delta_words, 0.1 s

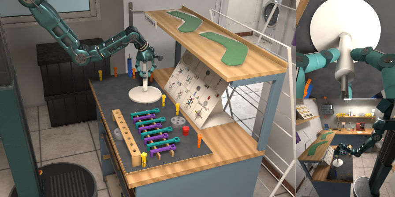R -10 702 1435, -1 100 1, -90 0 -44, 20, tips 0 -19 151, 15 9 152, -17 10 152. Base. Camera 834, 0 51 86, 100 -1 0

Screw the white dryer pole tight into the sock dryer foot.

R right 1 up 1 away 1 cw 6 tipright 1 close 15t500507497i491495495m511494494 B500500500
